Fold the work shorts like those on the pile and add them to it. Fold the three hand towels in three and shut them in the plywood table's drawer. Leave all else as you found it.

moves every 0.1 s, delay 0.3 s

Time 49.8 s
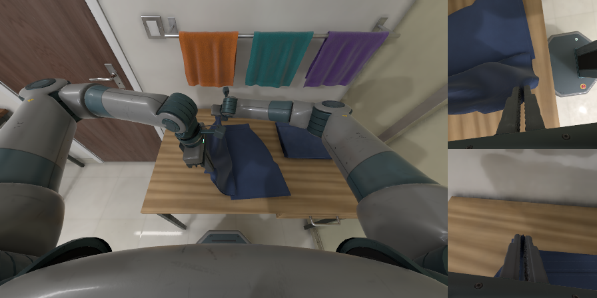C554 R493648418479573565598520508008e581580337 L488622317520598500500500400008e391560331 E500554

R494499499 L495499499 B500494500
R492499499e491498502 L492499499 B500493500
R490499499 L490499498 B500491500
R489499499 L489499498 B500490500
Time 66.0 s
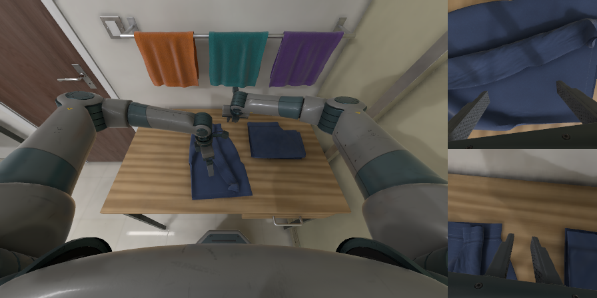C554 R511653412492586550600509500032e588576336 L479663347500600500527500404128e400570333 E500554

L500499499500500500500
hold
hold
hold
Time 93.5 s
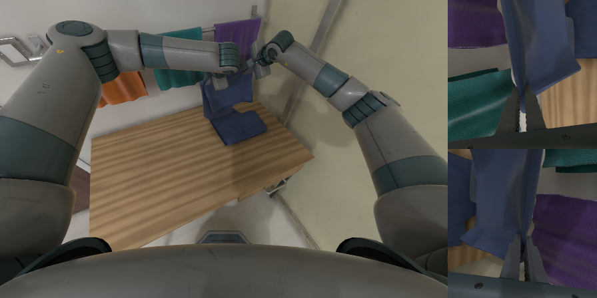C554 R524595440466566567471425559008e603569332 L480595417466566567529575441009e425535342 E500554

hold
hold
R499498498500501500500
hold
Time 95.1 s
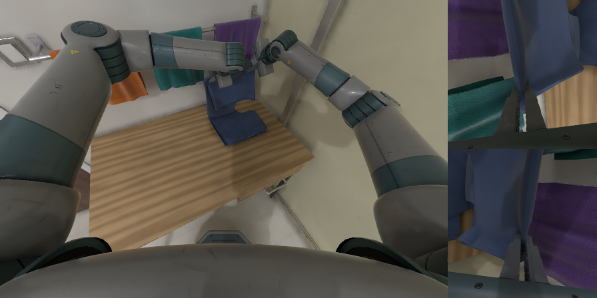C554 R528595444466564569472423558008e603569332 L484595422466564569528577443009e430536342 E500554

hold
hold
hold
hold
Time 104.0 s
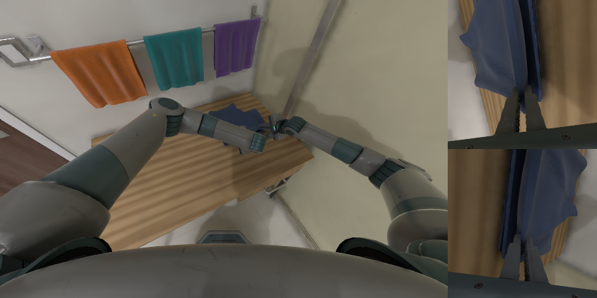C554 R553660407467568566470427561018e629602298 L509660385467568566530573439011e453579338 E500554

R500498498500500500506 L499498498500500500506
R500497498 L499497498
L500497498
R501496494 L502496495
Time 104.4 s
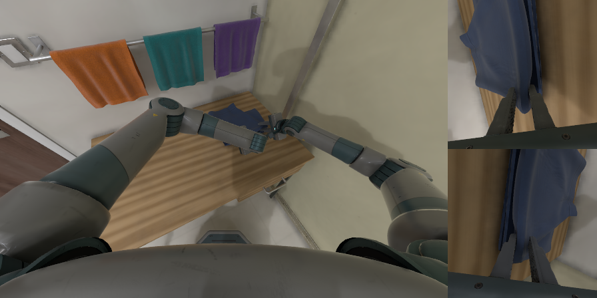C554 R553660407467568566470427561030e629602298 L509660385467568565530573439030e454579338 E500554

R503494489 L504494489
R505492484 L506492485
R506491482 L507491483
R506491481 L507491482
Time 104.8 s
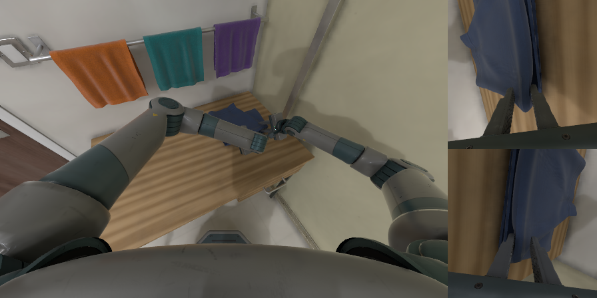C554 R554659406467568566470427561030e630601297 L510659384467568565530573439030e454579338 E500554

R506492482 L507492483e508496500
R506492482 L507492482
R506492482 L507492483
R504491480498500499500 L499487481498500499500
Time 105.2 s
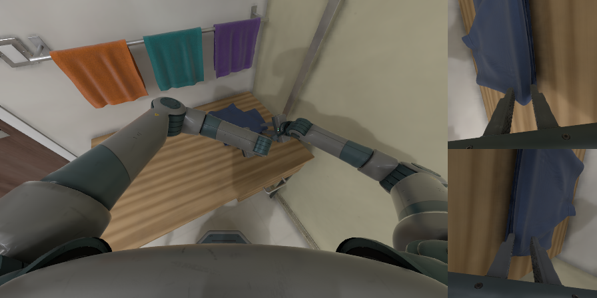C554 R556656400467568566470427561030e634600293 L512656378467568565530573439030e455579338 E500554

R499491476495500497500 L486481480496500498500
R495492474492500496500 L474476480494500497500
R493492473491500495500 L468474479493500496500e466473510
R493492473490500495500 L467473479492500496500e466465510
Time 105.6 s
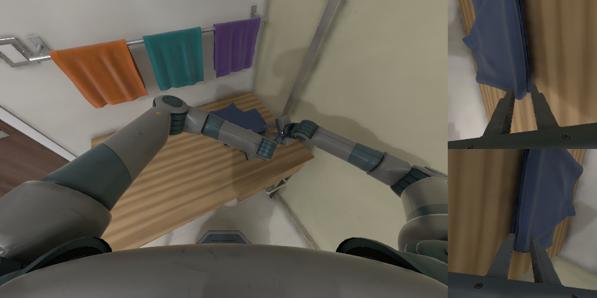C554 R558654394468569565470428562030e638598289 L514653372468569565530572438030e457577338 E500554

R494491473490500495500 L468473479492500496503e467454510
R493494475490500496500 L462478479491499496500e460459507
R492495479491500496500 L453484480491499496500
R491497483491500495500 L444490481490499496500
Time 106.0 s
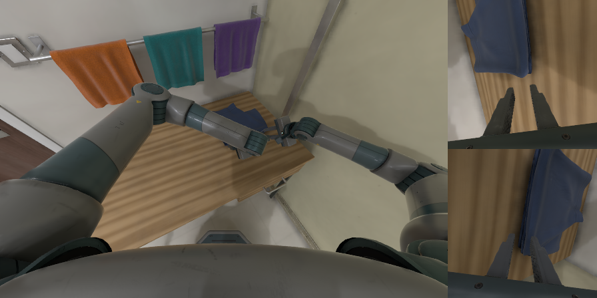C554 R557651385472577557466436569030e640595290 L504644365472576559533566432031e446569342 E500554

R490497485491499495500 L440493482490499496504
R491498485490500495500e490494517 L440494483489500495500
R492498485491500495500e491493516 L441494482489500495503
R492498484491500496500 L442493482490500495500
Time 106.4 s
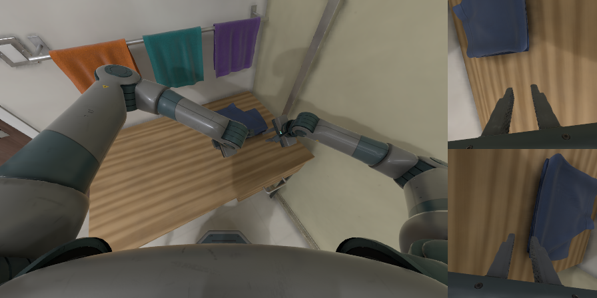C554 R554649378476584548463446576030e638593294 L488638359475583551537556426037e428558343 E500555

R492498484491500496500 L441493482490499496500e429486473
R492498484491500496500 L441493482490499496500e428487467
R492497485491500495500 L441493482490500496505e430486462
R492497485491500495500 L441493482490500495500e431487456
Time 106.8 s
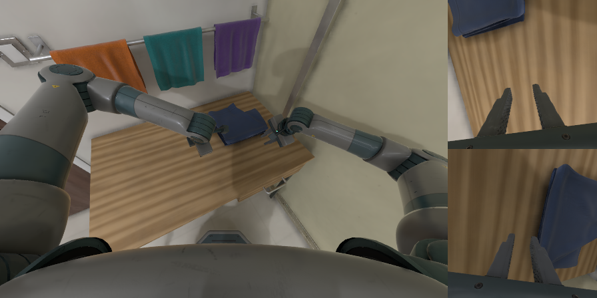C554 R552650373481590539460457581030e636591299 L468637353481590540540544420040e403554337 E500554

R492498484490500495500 L441494482490500495500
R494497488493500496500 L455494486492500496500
L474495492
R499499497498500499500 L491498496
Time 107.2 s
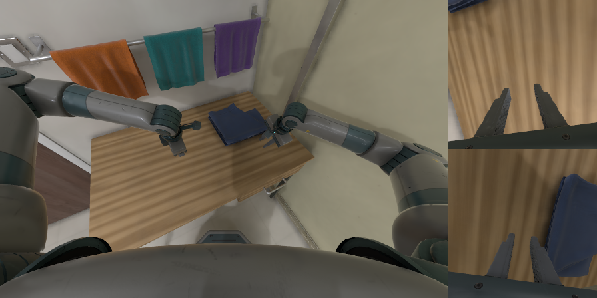C554 R549649367486595528458468585030e632590304 L447635347486595529542532415045e378549324 E500554

hold
hold
hold
hold
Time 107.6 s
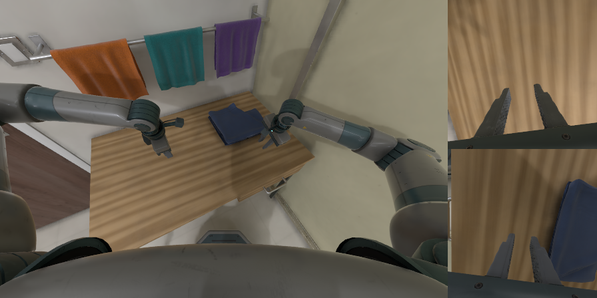C554 R548648365489597523457474587030e630590307 L438633344489597524542526413045e365547314 E500554

B500500499
B498500491
B496501478
B493502464
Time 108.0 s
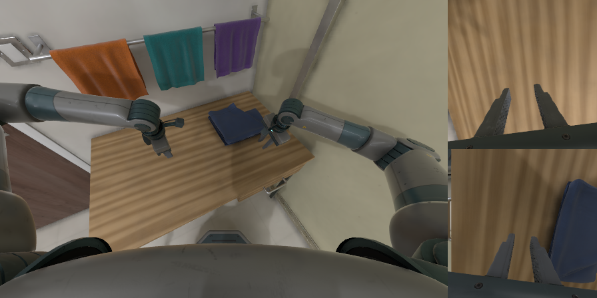C554 R548648365489597523457474587030e629590308 L438633344489597523542526413045e365547313 E500554

B491503451
R501499498 B488503440
B487503432
B486503428
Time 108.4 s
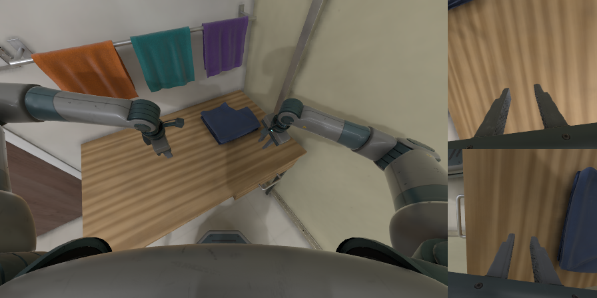C554 R548648365489597523457475587030e628590310 L438634344489597523543526413045e364547311 E500554

B486504426
B487504427
B488504431
B489503438
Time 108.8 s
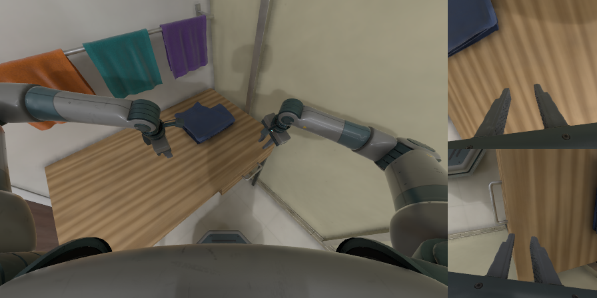C554 R548648365489597523457474587030e627590312 L438633344489597523542526413045e363547310 E500554

B490502448
B492501461
B495501475
hold
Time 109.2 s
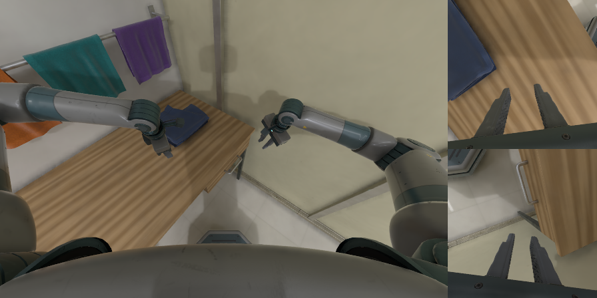C554 R548648365489597523457474587030e628590311 L438633344488597523542526413045e363547311 E500554

hold
hold
hold
hold
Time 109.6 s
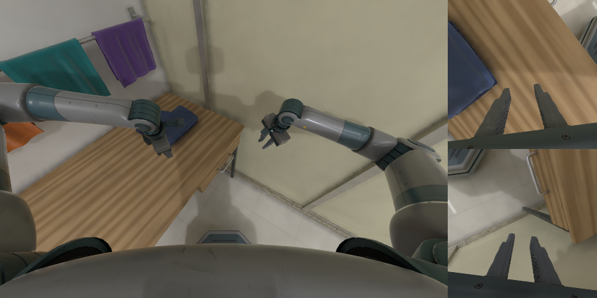C554 R548648366488597523457474587030e629590308 L438633345488597523542526413045e365547314 E500555

hold
hold
hold
R490510496503495502500
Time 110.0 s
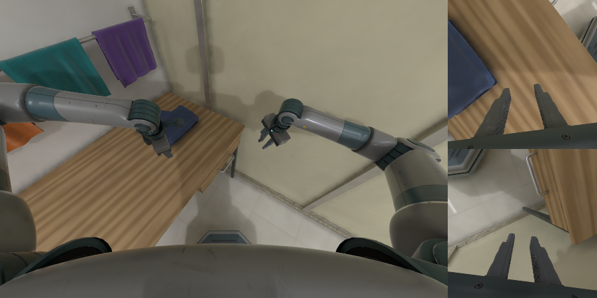C554 R548648365489597523457474587030e629590307 L438633344489597523543526413045e365547314 E500554

R481520493505490504500
R474529490507486506500
R473530490507485507500
R472531490507485507500
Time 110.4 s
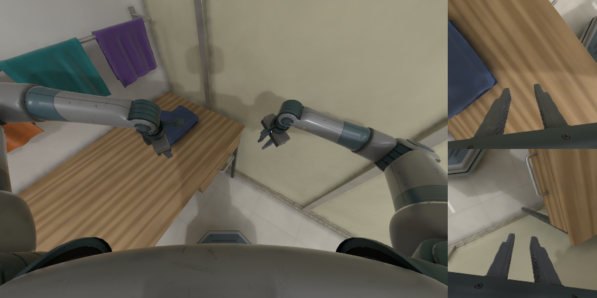C554 R547650365487596524455473585030e629590307 L438634344489597523543526413045e365547313 E500554

R472530490507485507500
R472530489508485507500
R472530489508486507500
R472530489508486507500
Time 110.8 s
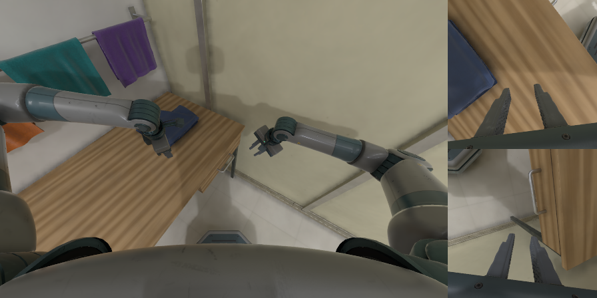C554 R537661362475593528444462573030e629597303 L438633344489597523543526413045e365547314 E500554

R472529489508485507500
R472530489508485507500
R474528489507486506500
R481519492505490504500
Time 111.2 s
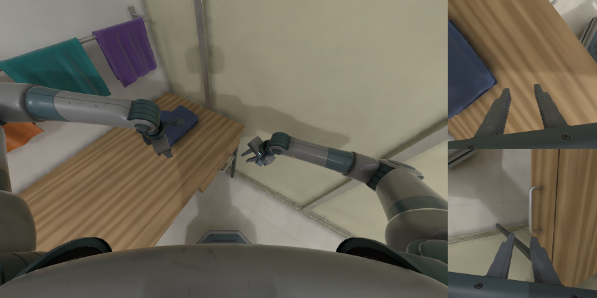C554 R527672358462587531435451559030e628604298 L438633344489597523543526413045e365547314 E500554

R491509495
hold
hold
hold
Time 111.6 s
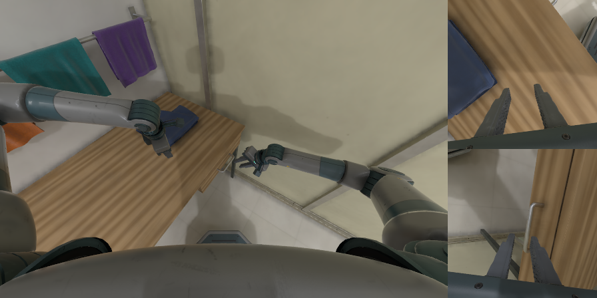C554 R519681355452582531431443544030e625610295 L438633344489597523543526413045e365547314 E500554

hold
hold
R501499500
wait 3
R495507502503500504500
R488514505505500509500
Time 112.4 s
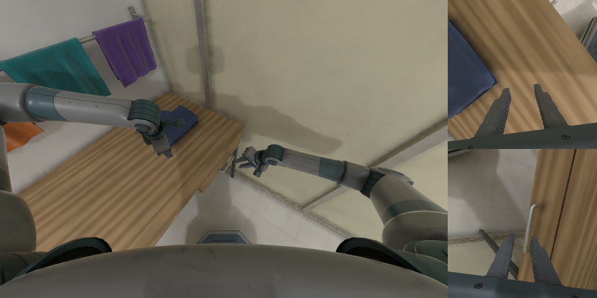C554 R519681355452582531431443544030e625610295 L438633344489597523543526413045e365547314 E500554

R484519507507500512500
R483519509508500512500
R483519509508500512500
R483519508508500511500
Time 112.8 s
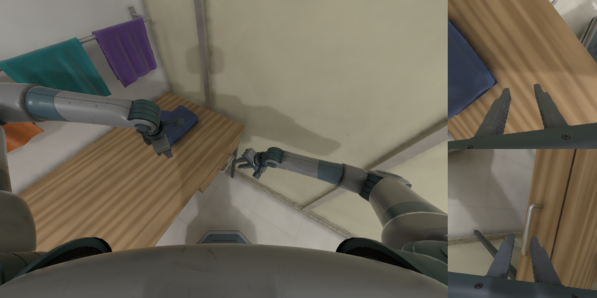C554 R517684357447578533434437542030e625612294 L438633344489597523543526413045e365547314 E500554

R485516508506501508500
R486514507
R488512507
R488511507
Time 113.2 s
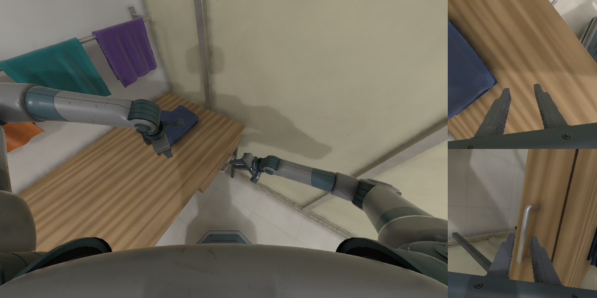C554 R511691360437566540444425536030e622619289 L438633344489597523543526413045e365547314 E500554

R488511507500500500500
R488510507
R492507505
hold
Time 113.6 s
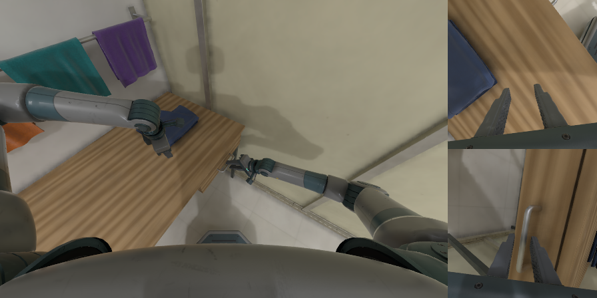C554 R506696363436564541446423535030e616623289 L438633345489597523543526413045e365547314 E500554

hold
hold
R501499499500500500470
hold
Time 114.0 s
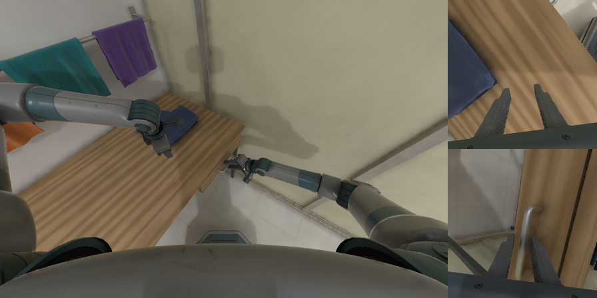C554 R504698364435564541446423535030e613625291 L438634344489597523543526413045e365547314 E500554

R501500499
hold
hold
hold
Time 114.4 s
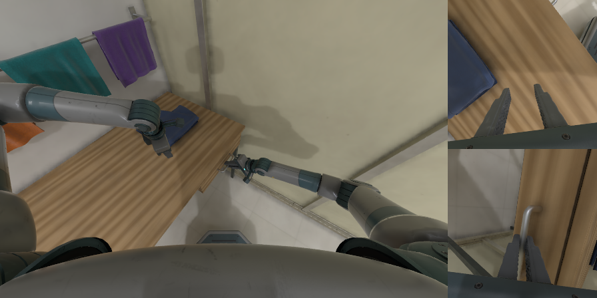C554 R504698365435564541446423534012e613625291 L438634345489597523543526413045e365547314 E500554

R504500497
R506500495
R509500493
R512500492
R513500491
R513500491
R518500487
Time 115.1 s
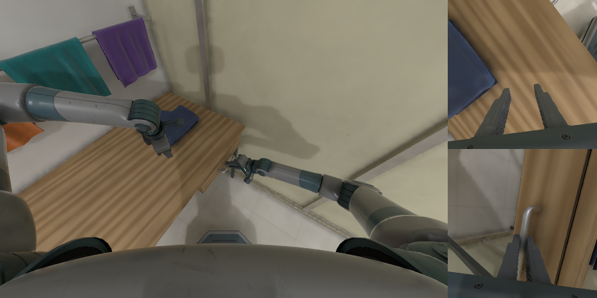C554 R505698364435564541446423534012e614624290 L438634344489597523543526413045e366547313 E500554

R525500484
R530500480
R531500479
R531500479
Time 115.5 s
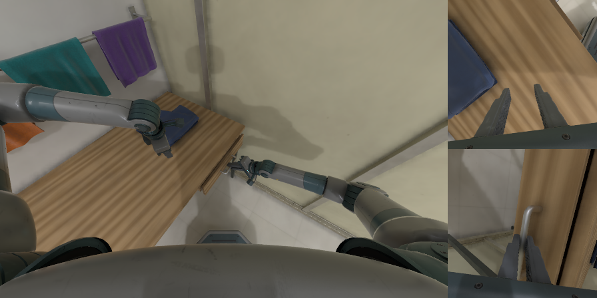C554 R508698362435564541446423534012e616624288 L438634344489597523543526413045e366547313 E500554

R531500480
R531500479
R531500479
R531500479
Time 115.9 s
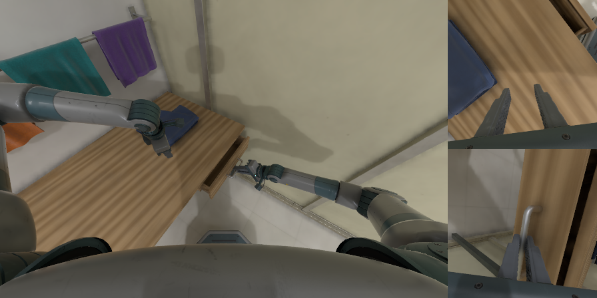C554 R518698355435564542446423534012e624621283 L438633344489597523543526413045e365547313 E500554

R531501479
R532501479
R532501479
R532501479
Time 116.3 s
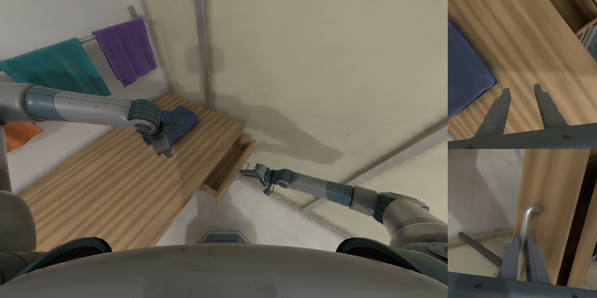C554 R527698349435564542446423534012e632617277 L438634344489597523543526413045e365547313 E500554

R531501479
R531501479
R530501480
R526501483
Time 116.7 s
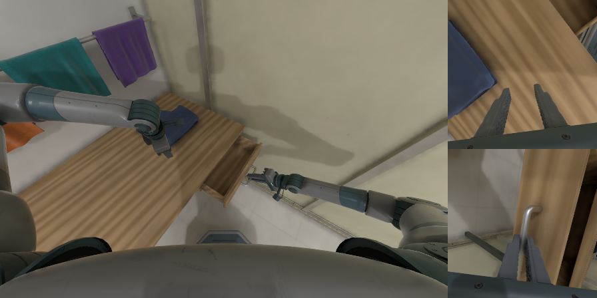C554 R537698343435563542446423534012e639612272 L438634344489597523543526413045e365547314 E500554

R522501486
R518501488
R516501489
R512501492
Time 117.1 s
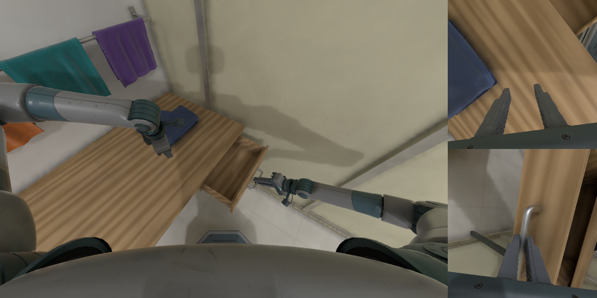C554 R545698338435563542446423534012e644607268 L438634345489597523543526413045e365547314 E500554

hold
R506501496
hold
hold
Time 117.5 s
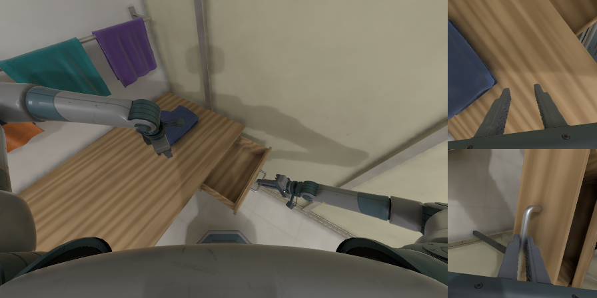C554 R549698336435563542446423534012e647604266 L438634345489597523543526413045e365547314 E500554

hold
R509501494
R514501491
R518501488
R519501487
R519501487
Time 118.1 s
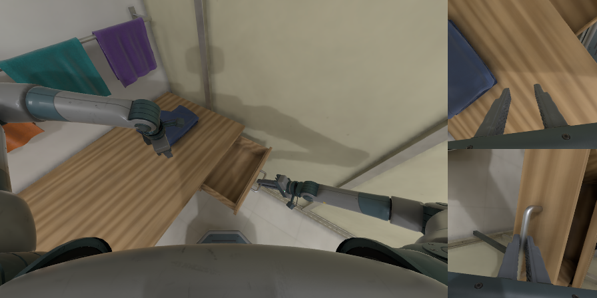C554 R549698335435564541446423534012e647604266 L438634345489597523543526413045e365547314 E500554

R519501487
R519501488
R518501488
R514501491
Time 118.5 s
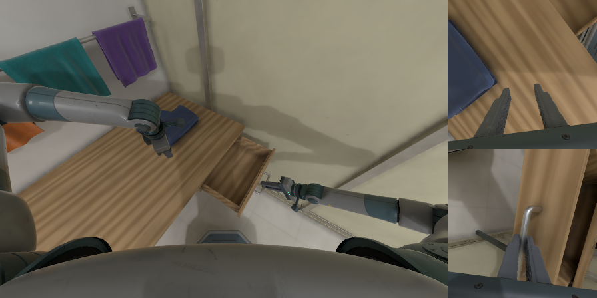C554 R554698332435563541446423534012e650601264 L438634345489597523543526413045e365547314 E500554

hold
hold
hold
R508501494
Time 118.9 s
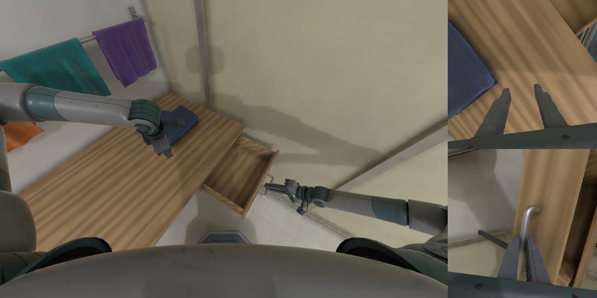C554 R559698329435563541446423534012e652597263 L438634345489597523543526413045e365547314 E500554

R512501492
R515501490
R516501490
R512501492
hold
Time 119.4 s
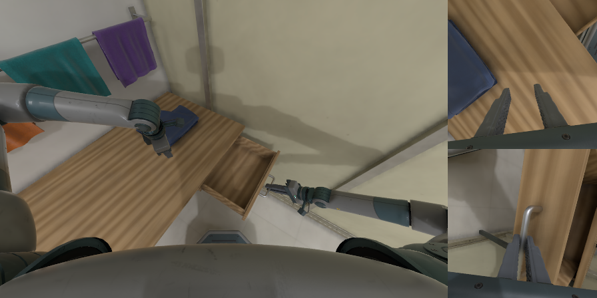C554 R560698328435563541446423534012e653597262 L438634345489597523543526413045e365547314 E500554

hold
R505501497
hold
hold
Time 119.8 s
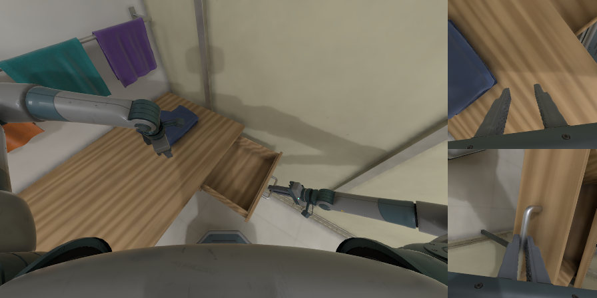C554 R563698326435563541446423534012e654595262 L438634345489597523543526413045e365547314 E500554

R508501494
R512501492
R515501490
R515501490
R512501492
hold
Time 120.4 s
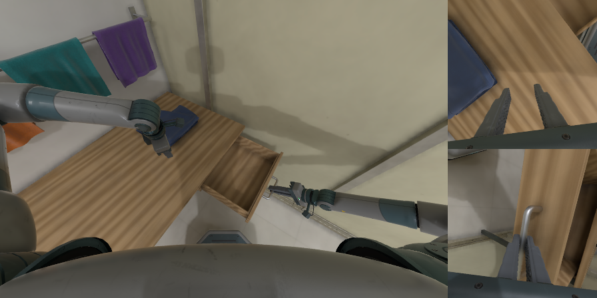C554 R564698326435563541446423534012e654594261 L438634345489597523543526413045e365547314 E500554

hold
hold
R503501498499501499509
R503501498499500499510
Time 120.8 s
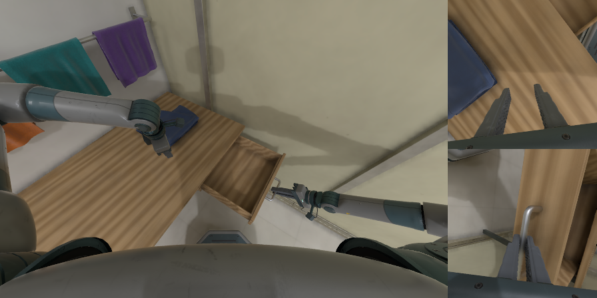C554 R567698324435563541446423534012e655592261 L438633345489597523542526413045e365547314 E500554

R502501499
R498499501500500500508
hold
R498498499
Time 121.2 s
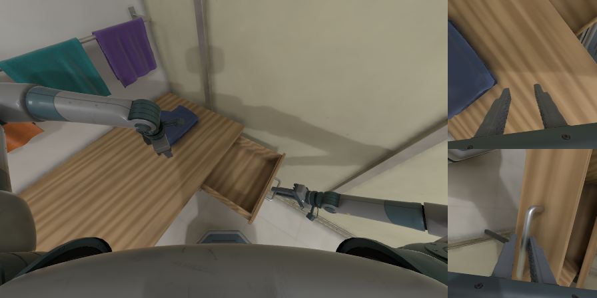C554 R568699324435564541446423534022e655592261 L438633345488597523542526413045e365547314 E500554

R503494496
R509490493
R512486491
R513485491
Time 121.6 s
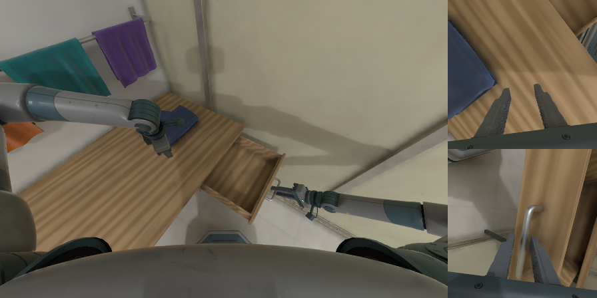C554 R567698324435564541446423535030e655592261 L438633345488597523542526413045e365547314 E500554

R512485491
R511484491500500500504
R502477495
R492470499499500499503
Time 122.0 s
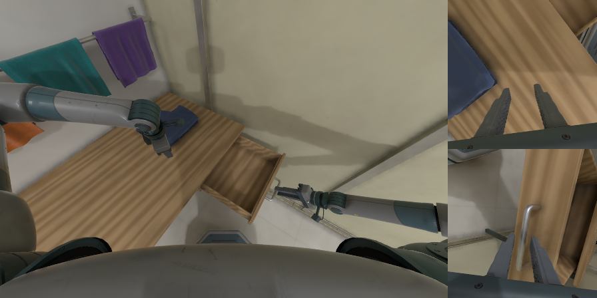C554 R571694321436564541446424535030e657587259 L438633345488597523542526413045e365547314 E500554

R483464502
R480461504499500498503
R480461504
R480461504499500498503e503490499
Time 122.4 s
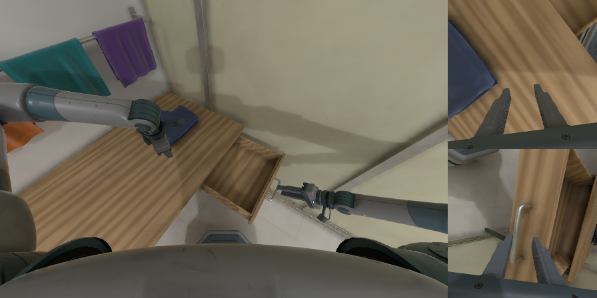C554 R572686320436565541445424535037e660581256 L438633345488597523542526413045e365547314 E500554

R478461508500500500500
R475459514
R474460516
R473460517501500501505
